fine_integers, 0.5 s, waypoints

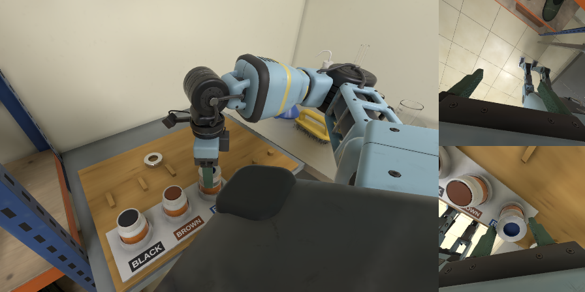R 348 -342 93, -1 0 -100, 51 -86 0, 66. L 261 345 294, 0 0 -100, 0 -100 0, 110. Base. Head -56 40. Camera 140 -71 456, 43 -64 -64, -83 -55 0
34825,-34175,9312,-30260,-8366,136,6581,26098,34453,29410,-31414,-6,-6,11000,0,0,0,-9827,6927

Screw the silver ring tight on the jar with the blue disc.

34813,-34188,9309,-30286,-8289,135,4381,26097,34449,29410,-31413,-5,-7,11000,-8,-2,0,-9824,6927
